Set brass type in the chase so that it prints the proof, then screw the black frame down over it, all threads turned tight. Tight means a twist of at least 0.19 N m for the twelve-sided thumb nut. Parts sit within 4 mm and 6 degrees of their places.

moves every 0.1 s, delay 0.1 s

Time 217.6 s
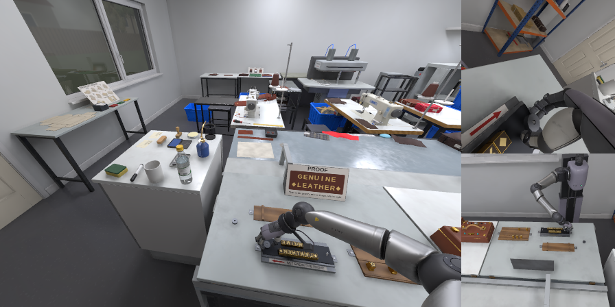C535 R536660326501600500402501483028t512519604i521559605m505561606r491536547e592587277

R498499500500426501500i500502500r500499504
R498499499499425500500
R498499499499425500500i499501500r500500501
R499499499500425499500
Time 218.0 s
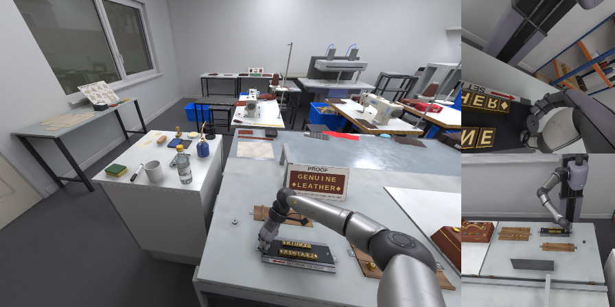C535 R535660326500600501445500416029t513519604i520560605m505561606r491535551e578589289

R500499499500425500500
R500499499500425499500
R499499499500425499500
R499499499500425499500i501500500
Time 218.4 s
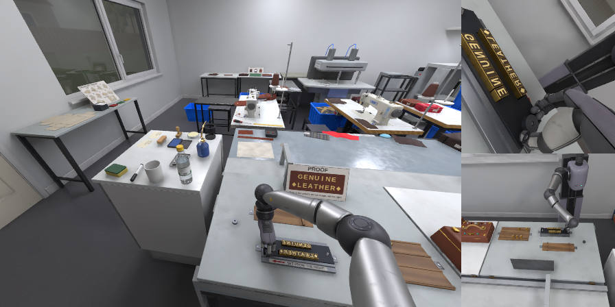C535 R536660326500600501525501403029t513519604i519561605m505560605r491534552e568587295

R499499500500426499500e492486504
R499499499499426499500
R499499499499426499500
R499499499500425500500
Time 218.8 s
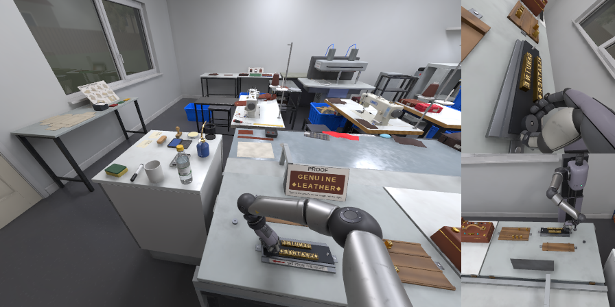C535 R536660326500600500589500454029t513519604i520561605m505560605r491534552e566582296

R499499499500425500500
R499499498500425500500r500500501e524480487
R498499498500426500500
R499499498500426499500
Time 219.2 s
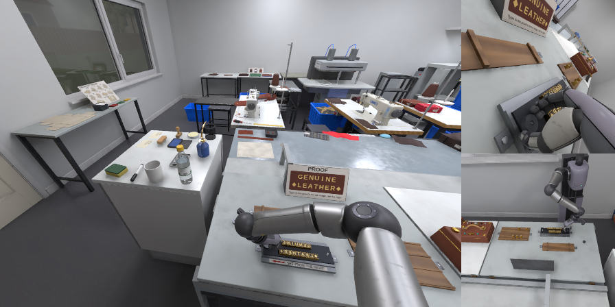C535 R536660326500600500594500535029t513519604i520561605m505560605r491534552e573575292

R498499498500429499500e538483474
R498499498500448499500r500500501
hold
R498499499500488500500
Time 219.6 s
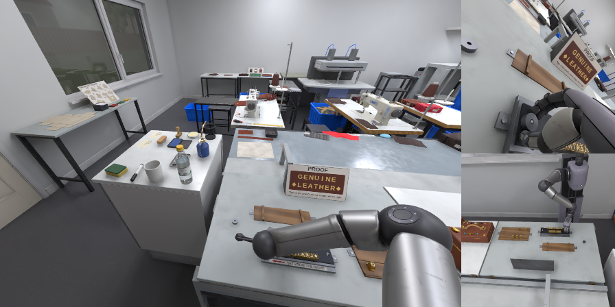C535 R535660325500600500548500588029t513519604i520561605m505561605r491534553e582571286

Rt500499500r500499501
R499499500r500499502
hold
hold
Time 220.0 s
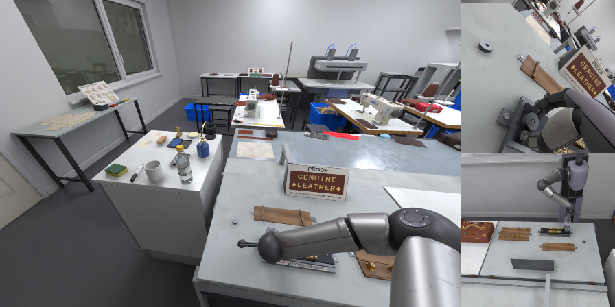C535 R535660325500600500543500590030t512518604i520561605m505561605r491534555e583570285

Rt500508500i500495500m500495500
R499499500500501500500t500510500
Rt500507500i499495500m500494500
R499500500500505500500i499500500m500494500
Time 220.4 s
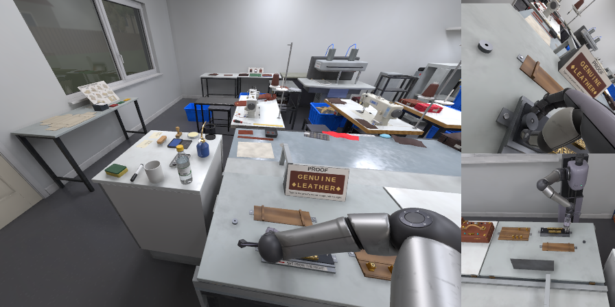C535 R536660325500600500543500590021t512524604i521558606m505557606r491533555e583570285

R499500500500525500500i499497499m500498499
R499500500500548500500t501507498i499495499m500497498r500501499
R498500500500565500500t502512496i499493498m500496497r500500497
R498499500500574499500t503514496m500495498e467523522
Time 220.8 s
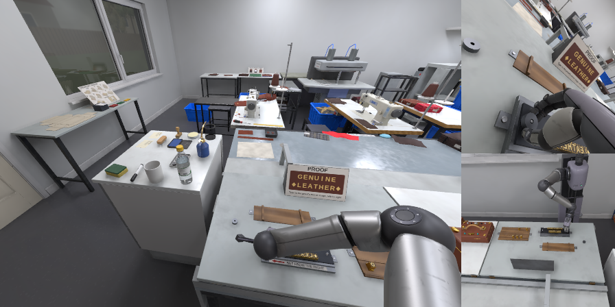C535 R536660326499600500569501573019t511524604i520556605m505555605r491534555e576573290

R498499500500577499500r500500498
R499499500500579499500t504514496r500500498
R499499500500579499500r500500498
R500499500500579499500t505514496r500500498
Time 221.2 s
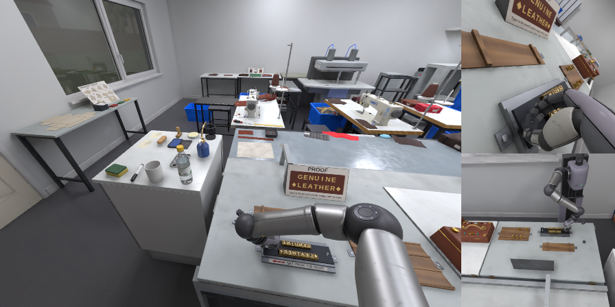C535 R536660326499600500600501497018t511524604i519555605m506554605r491534552e568581295

R500499500500579500500r500500498
R501499499500579500500
R501499499500579500500r500501498
R501499499499579500500
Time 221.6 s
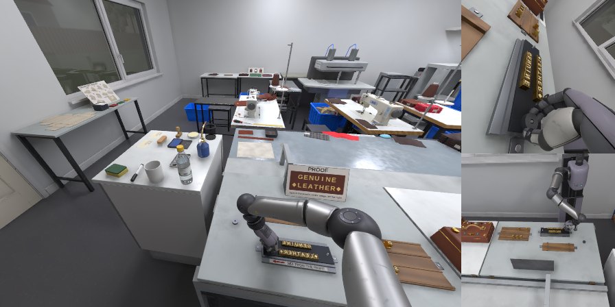C535 R535660325499600501562501421018t511524604i520556605m506554605r491534550e567586295

R502499499499579500500
R502499499499579500500r500501498
R502499498499578500500e541508476
R502499498499576500500
